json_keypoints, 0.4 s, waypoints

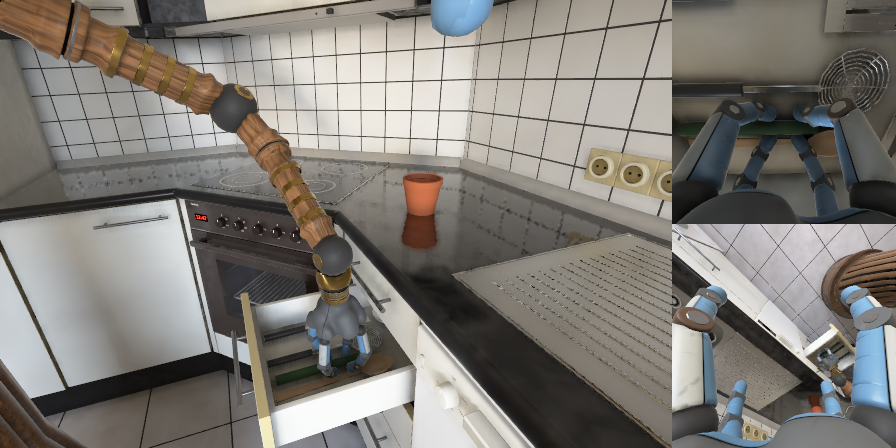R 517 -503 665, 0 0 -100, 0 100 0, 195, tips 0 -110 179, 109 0 179, 0 109 179, -109 0 179. L 607 78 17, 1 0 -100, 71 70 1, 43, tips 0 32 178, 30 1 178, -1 -30 177, -31 -1 178. Camera 423 -521 636, 28 88 -39, 95 -32 -4
{"right": {"points": [516.9, -503.1, 784.9, 516.6, -610.9, 664.9, 516.6, -395.5, 664.8], "thumb": [0.0, -109.6, 178.9], "index": [109.4, 0.0, 179.0], "middle": [0.0, 109.4, 179.0], "ring": [-109.4, 0.0, 179.0]}, "left": {"points": [605.8, 78.0, 137.2, 629.7, 100.3, 17.5, 584.8, 56.1, 16.8], "thumb": [0.0, 32.3, 177.6], "index": [30.0, 1.0, 177.6], "middle": [-0.9, -30.3, 177.3], "ring": [-30.6, -0.9, 177.7]}}

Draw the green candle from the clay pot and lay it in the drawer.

{"right": {"points": [516.4, -502.3, 785.4, 516.3, -610.1, 665.5, 516.3, -394.7, 665.3]}, "left": {"points": [604.0, 78.5, 145.1, 633.1, 103.7, 25.8, 581.4, 52.8, 24.5], "thumb": [0.0, 34.2, 178.6], "index": [35.1, -0.2, 178.1], "middle": [1.1, -38.3, 179.3], "ring": [-35.6, -0.4, 177.8]}}
